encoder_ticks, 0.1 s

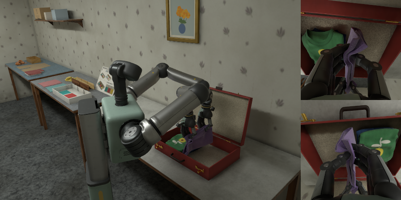R joints 118 -4 -109 95 -66 23 75, 464 95 164, 5 2 -100, -42 91 -1, 5, tips 0 -11 144, 23 5 145, 0 13 148, -23 8 146. L joints 119 19 -127 83 -66 33 -95, 601 156 164, -4 -3 -100, 41 -91 1, 6, tips 0 10 143, 23 -7 145, 0 -13 146, -23 -7 145. Torso joints 688. Base. Camera -84 -1147 949, 23 90 -36, 96 -27 -6
3391,2003,804,3126,1299,2309,2901,5,0,-11,144,23,5,145,0,13,148,-23,8,146,3400,2269,600,2991,1294,2420,970,6,0,10,143,23,-7,145,0,-13,146,-23,-7,145,688,0,0,2048

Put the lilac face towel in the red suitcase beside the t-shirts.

3366,1992,778,3127,1324,2281,2915,0,0,-3,141,23,4,144,0,4,144,-23,5,145,3369,2274,596,2996,1317,2389,978,0,0,4,141,23,-6,144,0,-8,145,-23,-6,145,687,0,0,2048
